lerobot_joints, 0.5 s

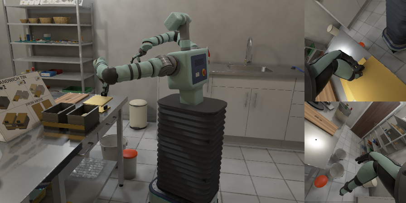R joints 117 59 -94 113 -130 81 -119, 520 -99 241, 0 0 -100, 100 0 0, 81, tips 13 -10 103, 18 89 104, 3 90 105. L joints 52 75 -39 106 118 -95 -1, 464 313 113, -10 35 -93, -36 86 36, 9, tips 13 -28 104, 18 -49 105, 4 -50 105. Torso joints 232. Base. Camera -652 1409 538, 53 -79 -29, -83 -56 2
{"right_j1.pos": 116.8, "right_j2.pos": 59.3, "right_j3.pos": -93.9, "right_j4.pos": 112.9, "right_j5.pos": -129.7, "right_j6.pos": 81.4, "right_j7.pos": -118.9, "right_grip.pos": 100, "right_thumb_x.pos": 12.6, "right_thumb_y.pos": -10.3, "right_thumb_z.pos": 103.3, "right_index_x.pos": 17.8, "right_index_y.pos": 89.0, "right_index_z.pos": 104.3, "right_middle_x.pos": 3.4, "right_middle_y.pos": 89.6, "right_middle_z.pos": 105.3, "left_j1.pos": 52.1, "left_j2.pos": 75.1, "left_j3.pos": -39.2, "left_j4.pos": 105.9, "left_j5.pos": 118.2, "left_j6.pos": -94.7, "left_j7.pos": -0.9, "left_grip.pos": 11, "left_thumb_x.pos": 13.2, "left_thumb_y.pos": -28.0, "left_thumb_z.pos": 104.4, "left_index_x.pos": 17.9, "left_index_y.pos": -49.5, "left_index_z.pos": 105.4, "left_middle_x.pos": 3.8, "left_middle_y.pos": -49.5, "left_middle_z.pos": 105.2, "t1.pos": 232.1, "forward.pos": 0.0, "left.pos": 0.0, "turn_left.pos": 0.0}

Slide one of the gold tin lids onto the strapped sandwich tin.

{"right_j1.pos": 116.8, "right_j2.pos": 59.3, "right_j3.pos": -93.9, "right_j4.pos": 113.0, "right_j5.pos": -129.7, "right_j6.pos": 81.5, "right_j7.pos": -118.9, "right_grip.pos": 100, "right_thumb_x.pos": 12.6, "right_thumb_y.pos": -10.3, "right_thumb_z.pos": 103.3, "right_index_x.pos": 17.8, "right_index_y.pos": 89.0, "right_index_z.pos": 104.3, "right_middle_x.pos": 3.4, "right_middle_y.pos": 89.6, "right_middle_z.pos": 105.3, "left_j1.pos": 55.6, "left_j2.pos": 73.2, "left_j3.pos": -40.7, "left_j4.pos": 105.5, "left_j5.pos": 118.8, "left_j6.pos": -96.7, "left_j7.pos": 2.4, "left_grip.pos": 0, "left_thumb_x.pos": 13.5, "left_thumb_y.pos": -39.8, "left_thumb_z.pos": 100.3, "left_index_x.pos": 17.9, "left_index_y.pos": -42.3, "left_index_z.pos": 102.4, "left_middle_x.pos": 4.1, "left_middle_y.pos": -44.9, "left_middle_z.pos": 103.4, "t1.pos": 232.2, "forward.pos": 0.0, "left.pos": -0.2, "turn_left.pos": 0.0}
